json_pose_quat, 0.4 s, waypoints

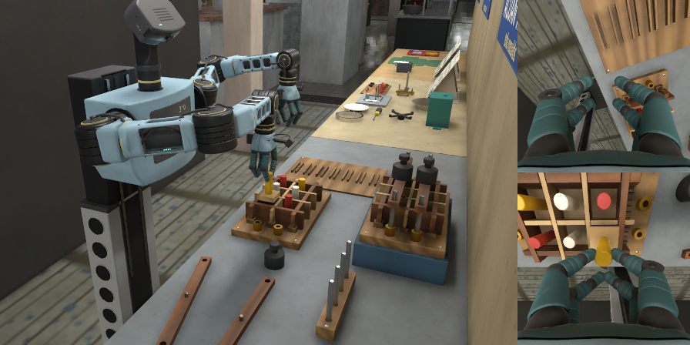R 326 149 154, -1 0 -100, 1 -100 0, 16, tips 19 -16 131, 19 16 131, -19 7 127, -19 -5 127. L 272 498 217, 0 0 -100, 94 -35 0, 28, tips 18 22 131, 19 -22 131, -19 -22 131, -19 21 131. Base. Camera 796 -1006 693, -36 85 -39, 92 39 0
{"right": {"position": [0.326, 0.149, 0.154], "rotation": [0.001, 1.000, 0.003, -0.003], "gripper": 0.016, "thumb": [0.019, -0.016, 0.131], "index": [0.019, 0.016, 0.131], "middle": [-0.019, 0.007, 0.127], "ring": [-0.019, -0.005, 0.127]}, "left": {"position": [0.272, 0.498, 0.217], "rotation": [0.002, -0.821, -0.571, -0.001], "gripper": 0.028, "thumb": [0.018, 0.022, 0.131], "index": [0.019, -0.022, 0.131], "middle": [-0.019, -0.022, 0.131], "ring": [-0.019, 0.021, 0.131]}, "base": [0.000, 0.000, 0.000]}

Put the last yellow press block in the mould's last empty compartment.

{"right": {"position": [0.326, 0.148, 0.149], "rotation": [-0.003, 1.000, 0.005, -0.002], "gripper": 0.000, "thumb": [0.019, -0.006, 0.127], "index": [0.021, -0.003, 0.123], "middle": [-0.019, 0.001, 0.125], "ring": [-0.019, 0.001, 0.125]}, "left": {"rotation": [0.003, -0.821, -0.571, -0.002], "thumb": [0.018, 0.023, 0.131], "ring": [-0.019, 0.022, 0.131]}}
